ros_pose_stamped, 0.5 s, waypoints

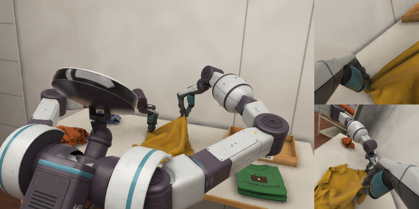R 849 -63 1015, 3 6 -100, 29 95 7, 0, tips 20 48 153, 31 64 155, 6 58 152. L 973 178 834, 0 0 -100, -100 10 0, 0, tips 20 -48 155, 31 -60 154, 6 -63 154. Base. Camera -482 -473 1487, 88 37 -30, 40 -92 3
right_pose: {position: {x: 0.8491, y: -0.0625, z: 1.0151}, orientation: {x: 0.147, y: 0.989, z: 0.033, w: 0.009}}
right_gripper: {position: 0.0000}
right_thumb: {thumb_x: 0.0196, thumb_y: 0.0484, thumb_z: 0.1531}
right_index: {index_x: 0.0313, index_y: 0.0640, index_z: 0.1554}
right_middle: {middle_x: 0.0061, middle_y: 0.0581, middle_z: 0.1524}
left_pose: {position: {x: 0.9729, y: 0.1784, z: 0.8338}, orientation: {x: -0.672, y: 0.740, z: -0.001, w: 0.002}}
left_gripper: {position: 0.0000}
left_thumb: {thumb_x: 0.0195, thumb_y: -0.0483, thumb_z: 0.1546}
left_index: {index_x: 0.0307, index_y: -0.0600, index_z: 0.1541}
left_middle: {middle_x: 0.0055, middle_y: -0.0630, middle_z: 0.1542}
base: {forward: 0.0000, left: 0.0000, turn_left: 0.000}

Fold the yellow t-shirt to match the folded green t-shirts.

right_pose: {position: {x: 0.7971, y: -0.0715, z: 0.9633}, orientation: {x: 0.175, y: 0.984, z: 0.024, w: 0.008}}
right_gripper: {position: 0.0002}
right_thumb: {thumb_x: 0.0231, thumb_y: 0.0674, thumb_z: 0.1463}
right_index: {index_x: 0.0291, index_y: 0.0485, index_z: 0.1494}
right_middle: {middle_x: 0.0061, middle_y: 0.0563, middle_z: 0.1518}
left_pose: {position: {x: 0.9494, y: 0.1770, z: 0.8373}, orientation: {x: -0.672, y: 0.740, z: 0.000, w: 0.002}}
left_thumb: {thumb_x: 0.0237, thumb_y: -0.0720, thumb_z: 0.1467}
left_index: {index_x: 0.0291, index_y: -0.0484, index_z: 0.1494}
left_middle: {middle_x: 0.0066, middle_y: -0.0576, middle_z: 0.1520}
